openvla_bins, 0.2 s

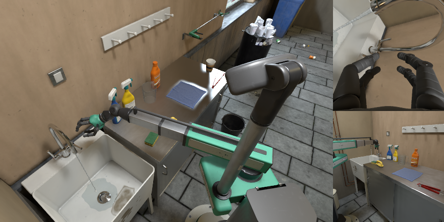R -499 116 1167, -85 49 18, -49 -64 -58, 40, tips 18 -28 146, 18 28 147, -18 28 147, -18 -28 147. Camera 1472, 3 -70 -71

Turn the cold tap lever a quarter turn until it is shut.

128 134 134 128 128 128 81 128 128 128 128 128 128 128 128 128 128 128 128
